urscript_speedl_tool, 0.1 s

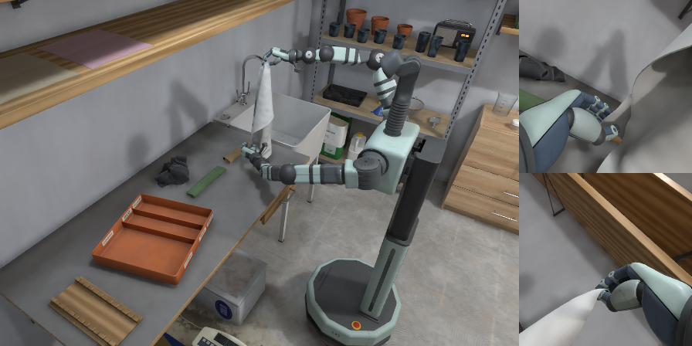R 44 631 1584, -71 69 13, -68 -72 12, 0, tips 14 39 102, 19 46 104, 5 42 105, -10 40 102. L -17 1054 1558, 17 15 97, 98 -1 -17, 18, tips 13 -26 103, 18 -56 105, 4 -58 105, -10 -56 102. Base. Camera 2039, 2 62 78, 100 -3 0

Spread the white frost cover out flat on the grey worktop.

speedl(in_tool([0.000, 0.000, 0.000, 0.00, 0.00, 0.00]), a=5) # right
rq_move(255) # right
set_thumb([0.000, 0.000, 0.000]) # right
set_index([0.000, 0.000, 0.000]) # right
set_middle([0.000, 0.000, 0.000]) # right
set_ring([0.000, 0.000, 0.000]) # right
speedl(in_tool([0.000, 0.000, 0.000, 0.00, 0.00, 0.00]), a=5) # left
rq_move(211) # left
set_thumb([0.012, -0.082, -0.019]) # left
set_index([0.000, 0.038, -0.003]) # left
set_middle([0.000, 0.000, 0.000]) # left
set_ring([0.000, 0.027, 0.000]) # left
set_base([0.000, 0.000, 0.00])
